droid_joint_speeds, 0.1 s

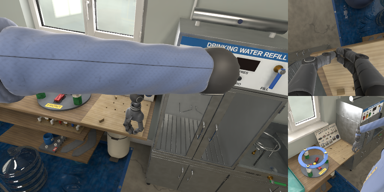R joints 89 81 -122 108 -59 -10 52, 513 -621 30, -1 0 -100, 47 88 0, 1, tips 0 -12 176, 15 9 177, -15 13 178. Torso joints 827. Base. Camera -155 -596 760, 82 -8 -57, -1 -99 11

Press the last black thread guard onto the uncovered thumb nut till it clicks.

[0.10, 0.06, 0.12, 0.11, -0.23, 0.02, 0.07, 1.00, 0.000, 0.000, 0.000, 0.000, 0.000, 0.000, 0.000, 0.000, 0.000, 0.001, 0.000, 0.000, 0.00]
